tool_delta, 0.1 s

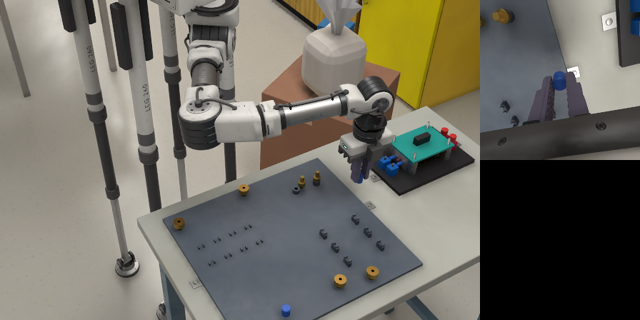R 274 959 1029, -1 100 0, 90 1 44, 16. Base. Camera 1038, 0 66 75, 100 0 0

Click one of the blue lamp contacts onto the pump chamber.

R514556495500500497484 B500500500
